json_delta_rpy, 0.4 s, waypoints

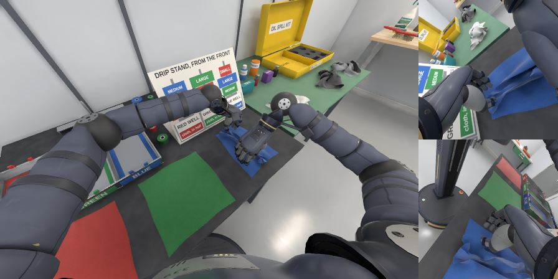R 395 -202 44, 0 0 -100, -49 87 0, 22, tips 15 28 124, 21 65 126, 4 66 125, -13 66 122, -28 68 110. L 554 -168 54, 0 0 -100, -49 87 -1, 24, tips 15 -27 124, 21 -66 125, 4 -66 125, -12 -66 122, -28 -69 109. Base. Head -8 50. Camera 127 -11 508, 64 -9 -77, -14 -99 0

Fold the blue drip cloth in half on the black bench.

{"right": {"position": {"x": -1.3, "y": 4.3, "z": -1.1}, "thumb": {"thumb_x": -0.1, "thumb_y": 0.2, "thumb_z": -0.2}, "index": {"index_x": 0.0, "index_y": 0.1, "index_z": 0.0}, "middle": {"middle_x": 0.0, "middle_y": 0.1, "middle_z": 0.0}, "ring": {"ring_x": 0.0, "ring_y": 0.1, "ring_z": 0.0}, "little": {"little_x": 0.1, "little_y": 0.2, "little_z": 0.0}}, "left": {"position": {"x": -13.9, "y": 22.1, "z": -5.9}, "rotation": {"roll": 0.5, "pitch": -0.1, "yaw": 0.0}, "thumb": {"thumb_x": -0.1, "thumb_y": 0.7, "thumb_z": 0.2}, "index": {"index_x": -0.2, "index_y": -0.8, "index_z": -0.5}, "middle": {"middle_x": 0.0, "middle_y": -0.2, "middle_z": 0.1}, "ring": {"ring_x": 0.0, "ring_y": -0.1, "ring_z": 0.0}, "little": {"little_x": 0.1, "little_y": 0.0, "little_z": 0.0}}, "base": {"forward": 0.1, "left": 0.0, "turn_left": 0.0}}
